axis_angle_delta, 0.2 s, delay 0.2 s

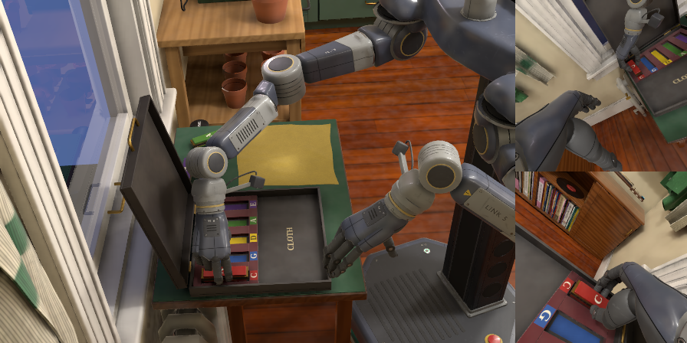R 637 95 41, 0 0 -100, 28 96 0, 21, tips 16 29 124, 24 64 125, 6 64 125, -10 43 56, -22 42 51. L 421 295 204, 0 0 -100, -98 18 0, 96, tips 15 12 123, 21 -106 124, 4 -106 125, -13 -107 122, -28 -104 102. Base. Camera 796 981 1092, -21 -73 -66, -94 32 -6

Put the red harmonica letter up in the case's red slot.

right position: 0.0 0.0 -0.8; rotation: 0.25 -0.86 -0.44 0.1; gripper: 0.5; thumb: 0.1 1.2 -0.4; index: -0.1 -0.6 -0.2; middle: 0.1 -0.7 -0.2; ring: 0.0 -0.1 0.0; little: 0.1 -0.1 0.1
left position: 0.0 0.0 0.0
base: 0.0 0.0 0.0
